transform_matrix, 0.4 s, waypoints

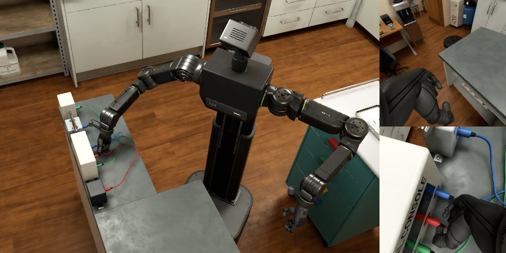R 412 -497 38, 81 25 -53, -41 -41 -82, 10, tips 14 23 90, 14 55 92, 5 36 62, -9 34 55, -18 33 50. L 440 399 202, -1 -52 -85, -77 -54 34, 18, tips 13 -18 90, 14 -61 92, 5 -36 62, -9 -34 55, -18 -33 50. Base. Camera 1400 336 1670, -62 -24 -74, -43 90 7
right matrix: 0.417 -0.413 0.810 0.412 -0.880 -0.405 0.247 -0.497 0.226 -0.816 -0.532 0.038; gripper: 0.010; thumb: 0.014 0.023 0.090; index: 0.014 0.055 0.092; middle: 0.005 0.036 0.062; ring: -0.009 0.034 0.055; little: -0.018 0.033 0.050
left matrix: 0.638 -0.770 -0.015 0.440 -0.662 -0.539 -0.521 0.399 0.393 0.342 -0.854 0.202; gripper: 0.018; thumb: 0.013 -0.018 0.090; index: 0.014 -0.061 0.092; middle: 0.005 -0.036 0.062; ring: -0.009 -0.034 0.055; little: -0.018 -0.033 0.050
base: 0.000 0.000 0.000

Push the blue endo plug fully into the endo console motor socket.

right matrix: 0.416 -0.403 0.815 0.422 -0.879 -0.407 0.247 -0.497 0.232 -0.820 -0.524 0.035; gripper: 0.004; thumb: 0.015 0.026 0.090; index: 0.015 0.049 0.092; little: -0.018 0.033 0.049
left matrix: 0.638 -0.770 -0.014 0.438 -0.662 -0.539 -0.522 0.400 0.394 0.342 -0.853 0.203; thumb: 0.014 -0.018 0.090; index: 0.014 -0.061 0.091; middle: 0.005 -0.037 0.062
